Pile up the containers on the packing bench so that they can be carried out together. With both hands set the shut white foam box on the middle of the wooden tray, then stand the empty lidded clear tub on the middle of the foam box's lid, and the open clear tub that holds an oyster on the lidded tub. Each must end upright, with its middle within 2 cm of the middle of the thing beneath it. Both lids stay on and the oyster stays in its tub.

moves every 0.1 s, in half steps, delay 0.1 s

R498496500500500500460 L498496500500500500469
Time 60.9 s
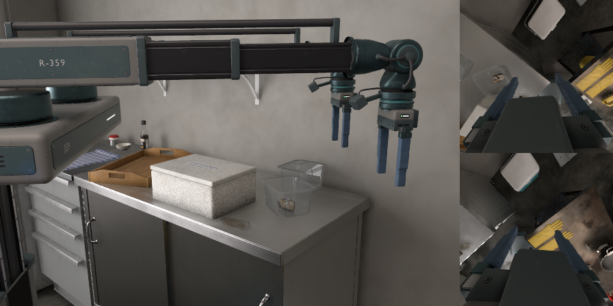C515 R580572452500600500505500400080e554509452 L575572537500600500505500400080e549509537

R494496506500498500460 L494496506
R489496518500494498460 L489496518500498498500
R479496537500490496500 L481496539498494496500
R468496557500484494460 L468496563498490494500
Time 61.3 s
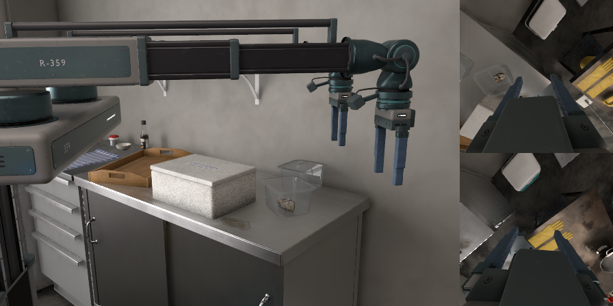C515 R579572455501600500508500400070e553509453 L574572540501600499507499400053e548509538

R453494579500474492460 L453494585498488490500
R441494594502468490460 L443494600498486488500
R433494602502466490466 L434494610498484488500
R431494602502466490500 L432494610498482488500
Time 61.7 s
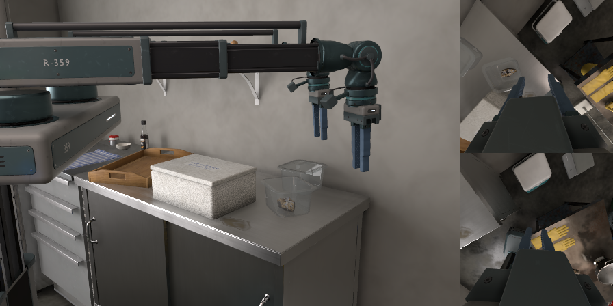C515 R568572473507600502528500404012e541509467 L564572560508600498516497401049e536509554

R427494600502464490500 L430492608500482488500
R423494598502462490500 L427492606502482488500
R419492595502462488500 L423490604502482486500
R419492591502462488500 L423490604502480486500
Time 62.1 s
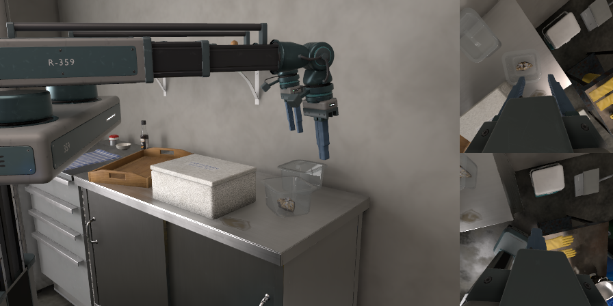C515 R553571495514599505553497415000e522509483 L549571584518598499529494405049e516509573

R415492591502462488500 L421490603502480486500
R415492589502462488500 L423490604504480486500
R413492585502460488500 L423488604506478486500
R413490583502460488500 L423486604506478488500
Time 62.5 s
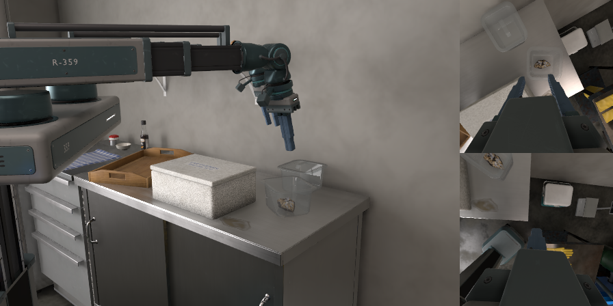C515 R535570516521597511575491434000e501509497 L533569608528596505543492410049e495509590

R413490581504460488500 L423486604506478488500
R413490579504460488500 L423486606506478486500
R415490575502462488500 L425486606508480488500
R417488575502462488500 L424484608508480488500
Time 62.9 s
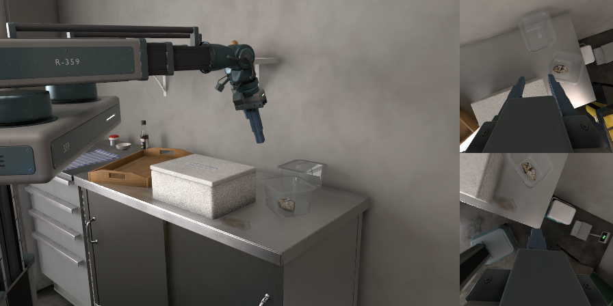C515 R517568535526595520590484460000e482509507 L517567631536592514556490418049e477509604

R418488571504462488500 L426484608508478488500
R420488567504462488500 L426484608510478490500
R422488565504464488500 L424484608510478490500
R424488564504466488500 L423482606510480490500
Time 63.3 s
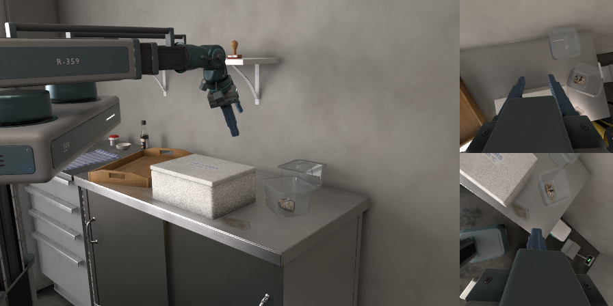C515 R499566551527592529596476486000e465509514 L501564656540588525568490427049e461509618

R424488562506466488500 L423482606510480492500
R426486560506466488500 L423482604510480492500
R428488556504468488500 L421482601510480494500
R428488554504470490500 L415482603510480494500
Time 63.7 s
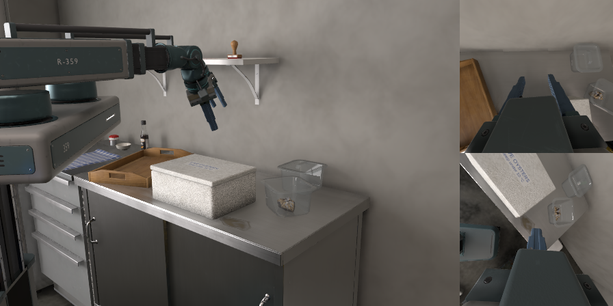C515 R483564566527588539594466510000e452509520 L484561680541583538577490438049e447509632

R430486552506470490500 L415482599510482494500
R428486550506470490500 L413480597510482494500
R428486548504472488500 L409480595510482496500
R430486546504472488500 L405480593510482496500
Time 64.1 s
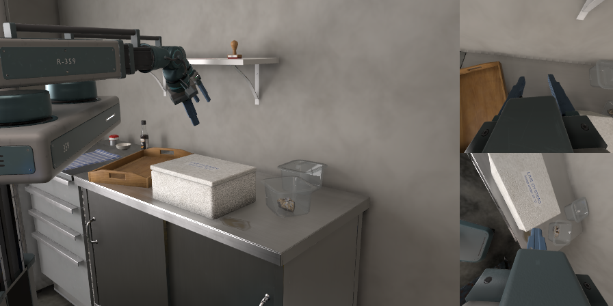C515 R468562578525584547586458529000e441509525 L466558703539578549585490448049e434509647

R431488544506472490500 L403482587510482496500
R429488540506474492500 L399482585510482496500
R435488534504478492500 L406482573510484498500
R445488528504480492500 L418482559508486498500
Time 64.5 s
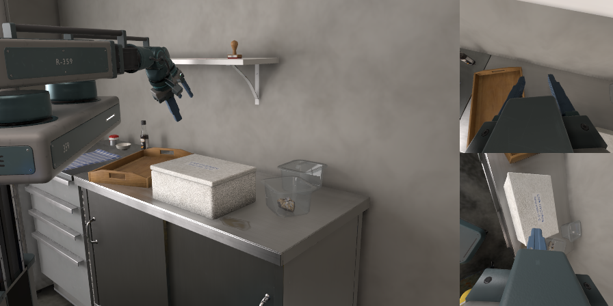C515 R453560588521581555575451544000e430509530 L444555723534573559591491459049e419509660

R461490519504484494500 L441486542506488498500
R476494509502490498500 L461490527504492500500
R488496504502496498500 L482492511
L494494502
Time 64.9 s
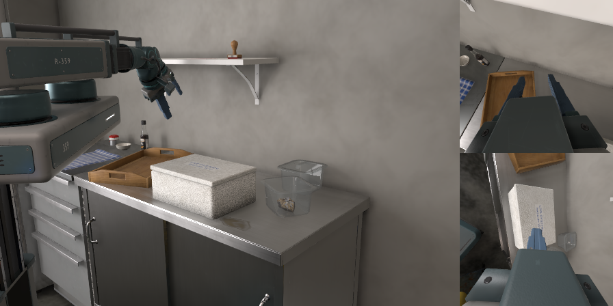C515 R445559592519579558569447550000e425509532 L433554732530571564593491465049e410509666

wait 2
R500498498
hold
R500500498 L498498498
R500506498e502508502 L498504498e498508500
R500514498e502516502 L500512498e500516500
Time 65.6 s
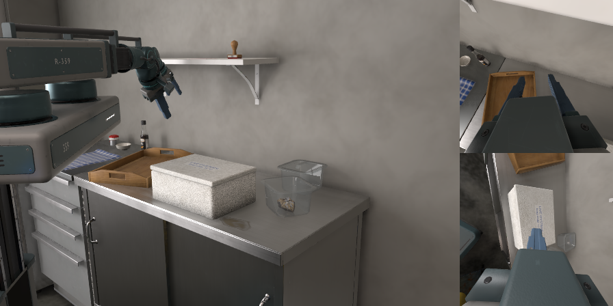C515 R445559592519579558569447550000e424509532 L433554732530571564593491465049e409509667

R500522498e502526502 L500520498e500526500
R500530498e502534500 L500528496e500534500
R498538496e502538502 L500536496e500538500
R498546496e502542504 L500542498e502542504
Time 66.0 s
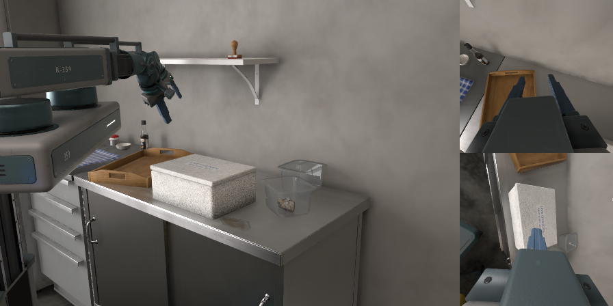C515 R445564593519579558569447550000e424514532 L433559732530571564593491465049e409514667

R500552498e504544508 L500548498e502544508
R500552500e504544510 L500550498e502544506
R500550498e504544506 L500548498e502544504
R500550496e502544504 L500546498504500498500e500544504
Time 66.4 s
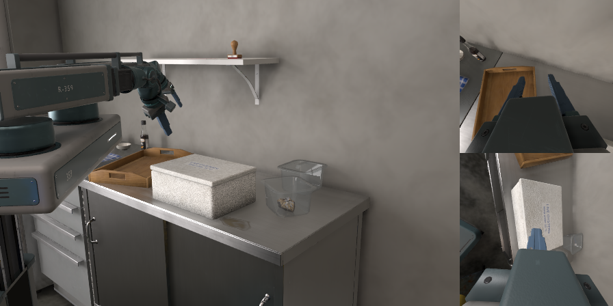C515 R445574593519580557569448550000e424524533 L433569732530572563593491465049e410524667

R500548496e502544502 L498544496e500544502
R500548498e502544502 L498544496e500544502
R498550498e502542504 L500548498e500542504
R498550498e502544504 L500548498e502544506
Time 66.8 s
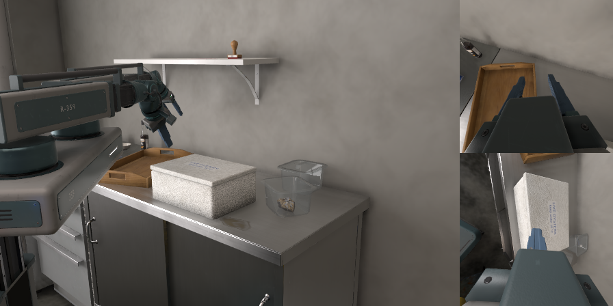C515 R445584592519580557569448551000e424534533 L433579732530572563593491465049e409534667

R500550498e502544504 L500548498e502544504
R500546498e502544502 L500542498e500544500
R500546498e502544500 L500542498e500544502
R500548498e502544502 L498544498e500544502
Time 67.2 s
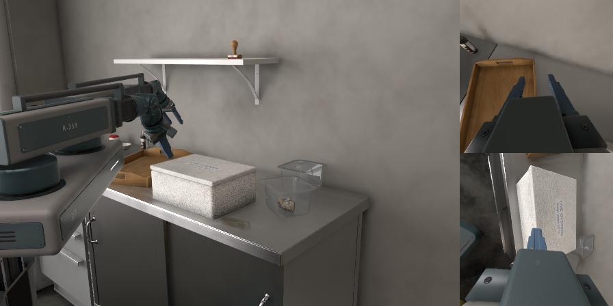C515 R445594592519580557569448551000e424544533 L433589732530572563593491465049e410544667

R500548498e502544502 L498546498e500544504
R500550498e502544504 L500548498e502544504
R500550496e502544504 L500548498e502544504
R500548498e502544502 L500546498e500544502
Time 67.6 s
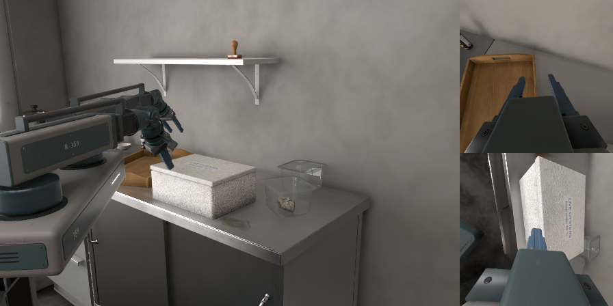C515 R445604592519580557569448551000e424554533 L433599732530572563593491466049e410554667

R498548498e502542502 L500546498e500542502
R498550498e502544504 L500546498e500544502
R500550498e502544502 L500546498e500544502
R500548498e502544502 L500544498e500544500
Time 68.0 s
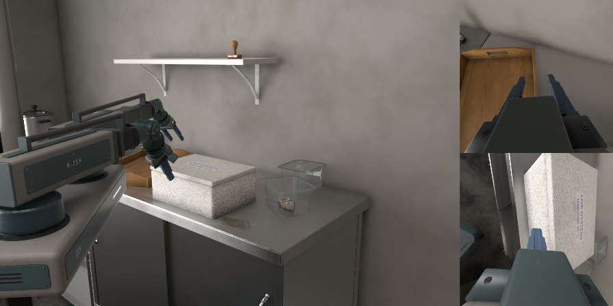C515 R445614592518580557569448551000e424564533 L433609732530572563593491465049e410564668

R500546498e502544500 L500544498e500544500
R500548498e502544502 L498546496e500544502
R500548498e502542502 L498544496e500542502
R500544498e500544500 L500540498e500544500
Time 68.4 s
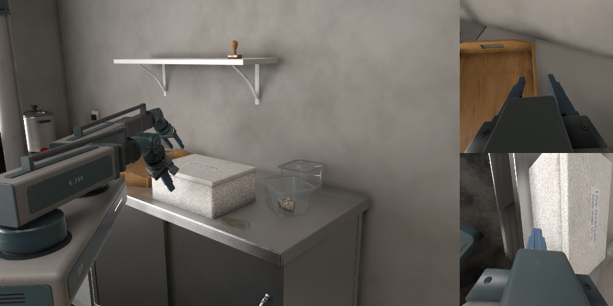C515 R445624592519580557569448551000e424574533 L433619732530572563593491465049e410574667

R498536498e498544494 L500534500e498544498
R498526498e500532496 L500524498e498532498
R500514498e502518500 L500512498e500518500
R500504498 L500502498
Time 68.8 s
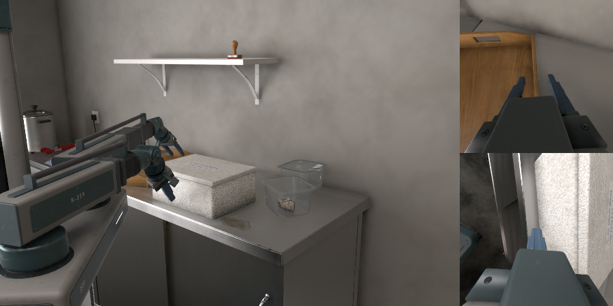C515 R445633592519579559569447550000e424583532 L433628732530570564593491465049e409583667

hold
hold
hold
L502500506498500500500
L507504518496500502500
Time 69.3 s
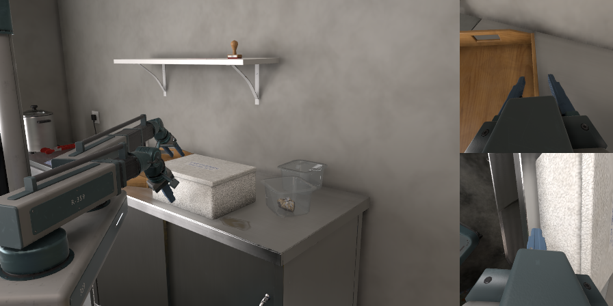C515 R445633592519579558569447550000e424584532 L433628732530571564593491465049e409584667

L513510534492502506500
L518516547490502508500
L520520555486502510500
L522520557486502510500
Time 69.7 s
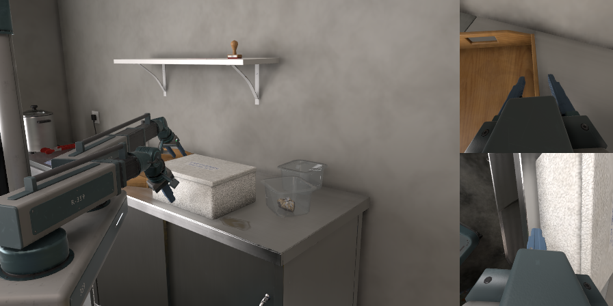C515 R445633592519579558569447550000e424584532 L435631740528575560593493465049e413584677

L522518559486502510500
L520518557486500510500
L518516557486500510500
L520514553486500510500
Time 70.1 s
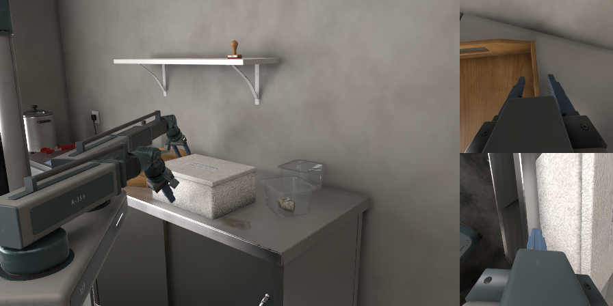C515 R445633592519579558569447550000e424584532 L440636753523583550593496465049e421584696

L519512545488498510500
L515508537492498508500
L507502524494500506500
L504498514
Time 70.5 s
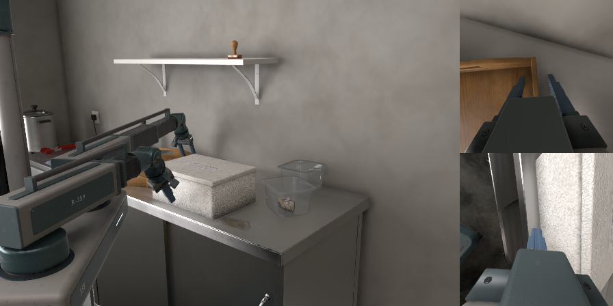C515 R445633592519579558569447550000e424584532 L445640763516589542594499466049e428584711

R500496498
hold
L500494498500500500460
L500494498500500500460
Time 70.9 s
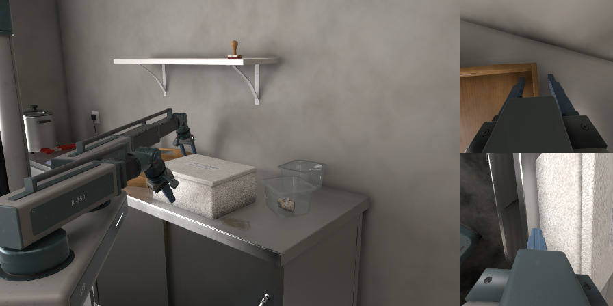C515 R445633592519579559568447550000e424584532 L445641765515590541594500465049e429584714

L498494498500500500460
hold
hold
L500494498500500500461
hold
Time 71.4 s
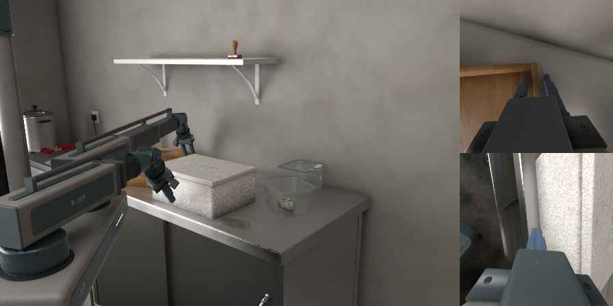C515 R445633592519579559568447550000e424584532 L445641765515590541594500465025e429584714

hold
hold
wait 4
L502494494
L506494486500504500500
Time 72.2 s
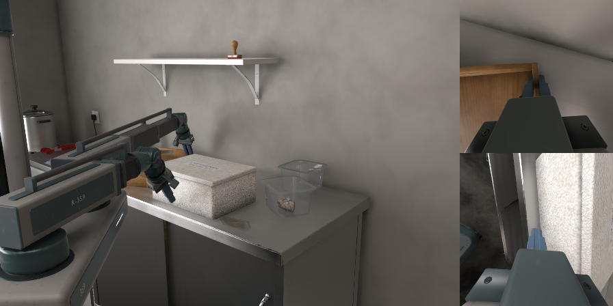C515 R445633592519579559568447550000e424584532 L445641765515590541594500465011e429584714

L511494474500508500500
L515492462498510498500
L522494449498514498500
L526492441496518496500
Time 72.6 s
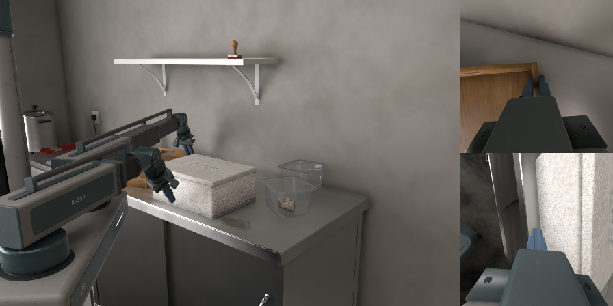C515 R445634592519579559568447550000e424584532 L447641761517590540592499462011e430584710

L528492437496520494500
L528492435496520494500
L528492435496520492500
L528494437496520492500
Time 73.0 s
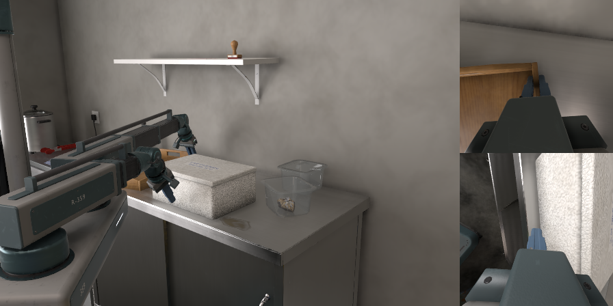C515 R445633592519579558569447550000e424584532 L453641748523590536587498451011e431584700

L528494437494520492500
L530494435494520492500
L530494435494522492500
L530494437494522492500
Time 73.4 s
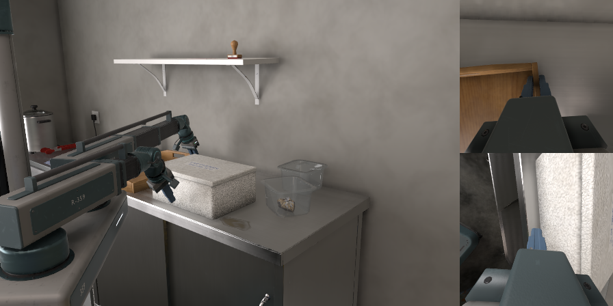C515 R445633592519579558569447550000e424584532 L458641734529590531580494440012e432584690

L530494437494520492500
L530494437492520494500
L530494435492522494500
L532494435492522494500
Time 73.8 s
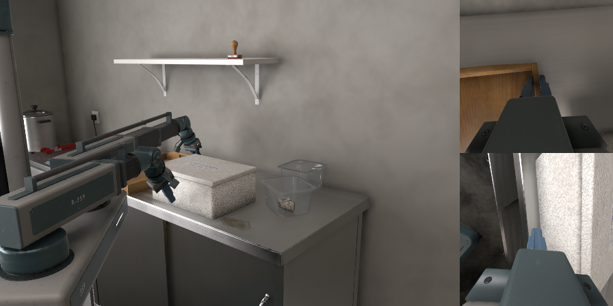C515 R445633592519579558569447550000e424584532 L464641721535590524571491431013e434584681

L530494435492522494500
L530494435492520494500
L528494435492520496500
L528494437490520496500
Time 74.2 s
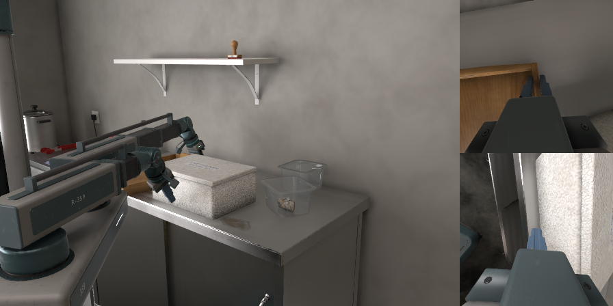C515 R445633592519579558569447550000e424584532 L470641707540590517561488422015e437584672

L526494443490518496500
L522494449490516496500
L519494457492512498500
L515494466494510498500
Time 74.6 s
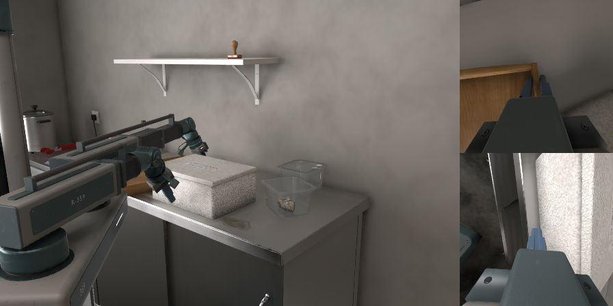C515 R445633592519579558569447550000e424584532 L475641696542590508551484415016e439584666

L513494476494508496500
L508494486494506496523
hold
L502494496
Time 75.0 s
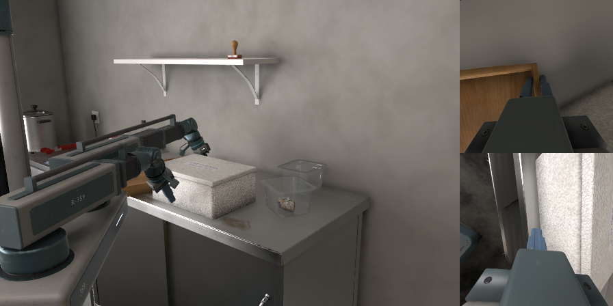C515 R445633592519579558569447550000e424584532 L477641691542591505547483413016e441584663

hold
hold
hold
hold
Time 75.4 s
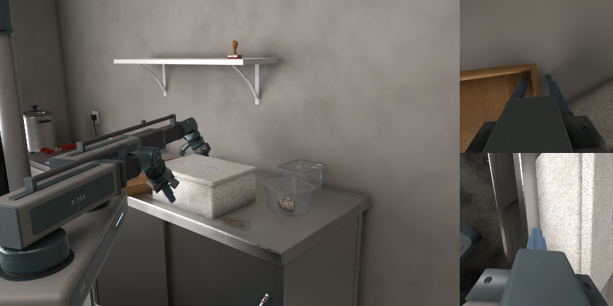C515 R445633592519579558569447550000e424584532 L478641690543590503546481413039e441584664

hold
R500496498 L500494498
R500486498e502490500 L500486498e500490502
R500470498e502472500 L500468498e502472502
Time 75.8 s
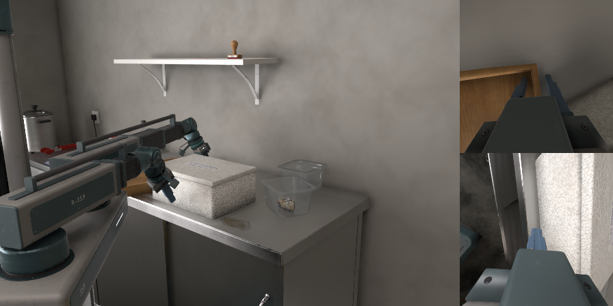C515 R445633592519579559568447550000e424584532 L478640690544590503545481413039e441584664

R498456498e500460500 L500454498e500460502
R498450498e500456500 L498448498e498456502
R498454498e502456502 L498452498e500456502
R500468498e502470502 L500466498e502470502
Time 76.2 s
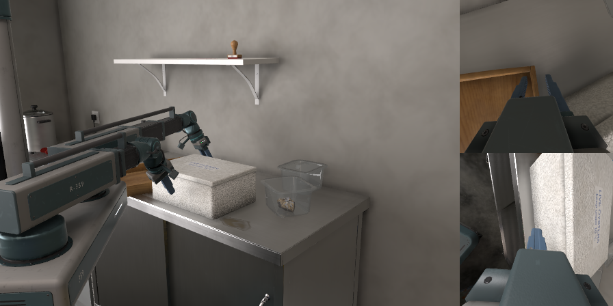C515 R445624592519579559568447550000e424576532 L478632690544590503545481413039e440576664

R500486498
hold
hold
hold
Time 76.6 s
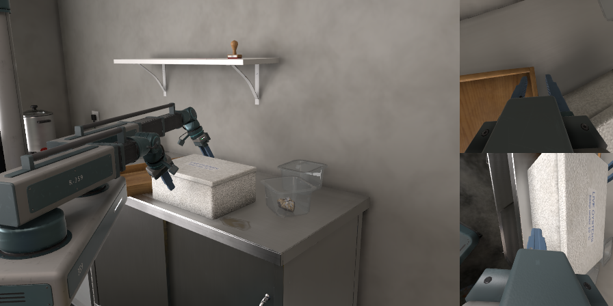C515 R445622592519579559569447550000e424572532 L478629690544590503545481413039e441572664

L504494490498502498540
L511490480496504496540
R500496500 L521484465492510490540
L532478449488514486540
R500498502 L540470435485520479540
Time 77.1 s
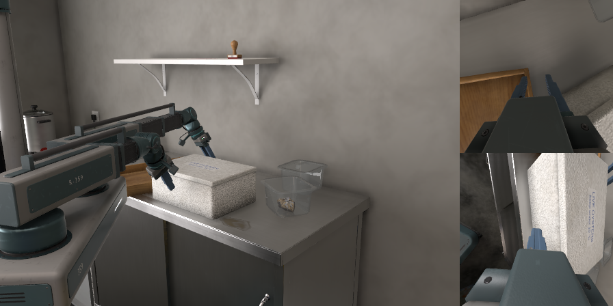C515 R445622593519579559568447550000e424572532 L480628686547588498541476412039e441572663

R500498502 L546464425481524475530
R500498504 L547458423481526475500
R500496504 L544454425481528475500
R502496504 L540450427481532475500
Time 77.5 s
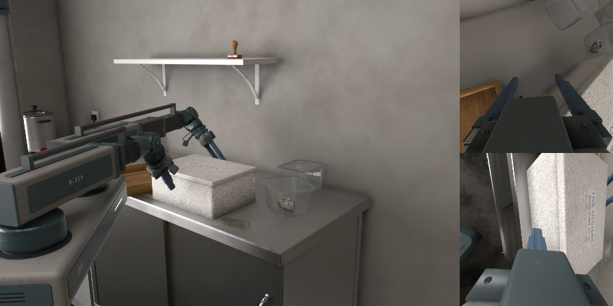C515 R445622593519579558569447550000e424572533 L490621671559578478521459411080e442572661

R502498506 L534452433483532477500
R502498508 L524460439487534482500
R500496508 L514468442490538488500
R502496508 L500484450496536496500
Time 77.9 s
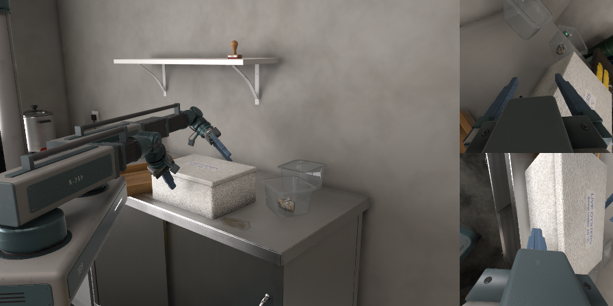C515 R445622595519579558569447550000e425572535 L497613656562564454492447416080e447572662

R502498510500498500500 L487500456502532502500
R500498508 L479506459506526504500
R500496504 L479508463506520504500
R500496500 L483504473504514504500
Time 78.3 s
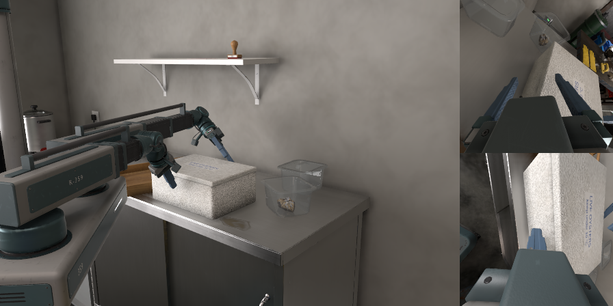C515 R446622598518579559568447550000e425572537 L495612647550563440471447420080e452572661

R500496500 L489502484504508502500
L494500492
hold
hold
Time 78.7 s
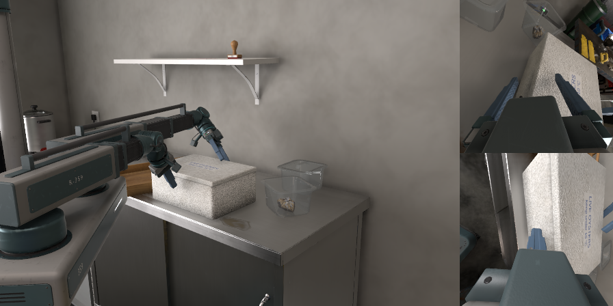C515 R446622598519579559568447550000e425572537 L492614643545565439467449421080e453572658

hold
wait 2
R498496496
hold
hold
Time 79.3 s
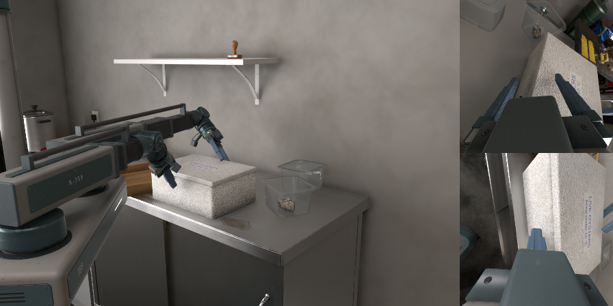C515 R446622598519579559568447550000e425572537 L493614643545565439467449421080e453572658

hold
R502496500 L496496496
R504496502 L492496492
R508496508 L488496486
R512498510 L485496483
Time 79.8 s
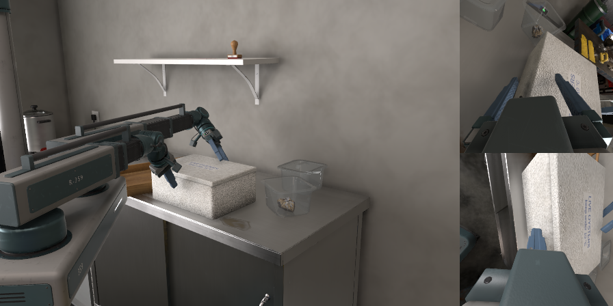C515 R447622598519579559568446550000e426572537 L491614642545565439467449421080e452572657

R512498512 L483496481
R512496512 L483496481
R512496510 L487496484
R510496508 L488494486
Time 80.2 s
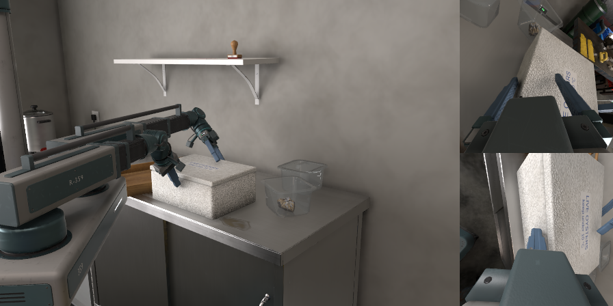C515 R449622601518579559568447550000e428572541 L488614639545566440467449420080e449572654

R512496510 L488496486498502502500
L488496486
R508496508
hold
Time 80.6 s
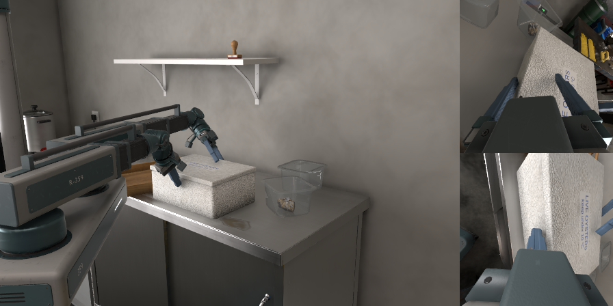C515 R450622602518579559568447551000e429572541 L488614638546566440466450420080e448572653

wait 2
R508494506
R506486506e506490508 L494486490e500490498
R506470506e506474508 L494470490e500474498
R506452504e504462504 L494452490e500462500
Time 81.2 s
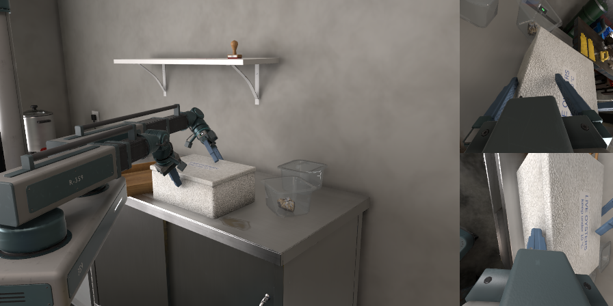C515 R450621602518579558568447551000e429572542 L487613638545566440466450420080e447572653

R506442504e502456500 L494442490e498456502
R506436504e502456498 L494436490e496456504
R506438504e502456500 L494440490e498456502
R506442504e502456502 L492444490e498456500
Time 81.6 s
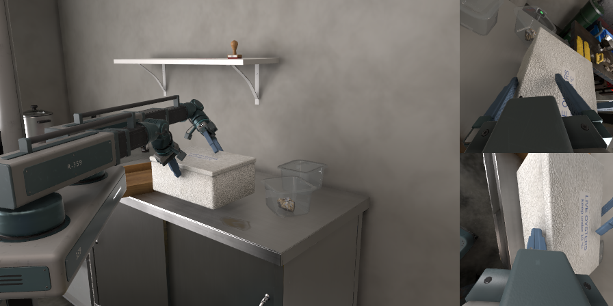C515 R450612602518578559568446550000e429562541 L487603638546565439466449421080e447562653

R506450506e504456508 L494452490e500456498
R506464506e506464512 L494466490e502464494
hold
hold
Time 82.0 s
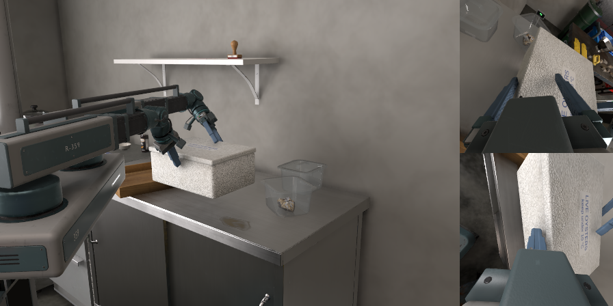C515 R450603602518579558568448551000e429553542 L487594638545566440466450420080e447553653

hold
hold
hold
R504494506502498498500 L490494496496498502500
R502494510502496498500 L484494501496496502500
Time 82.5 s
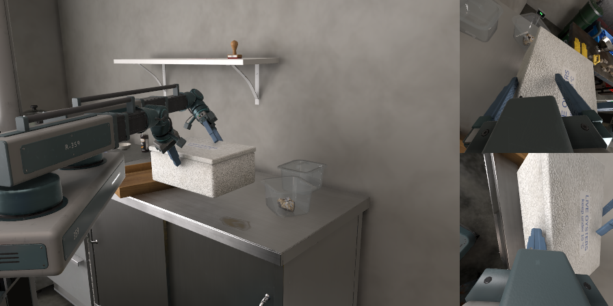C515 R450603602518579558568448551000e429553542 L487594638545566440466450420080e447553653

R499494516502492498500 L476494513498492502500
R495492524504486498500 L465496523498488502500
R493492532504482500500 L455496537496482504500
R491494538502478500500 L446494546496476504500
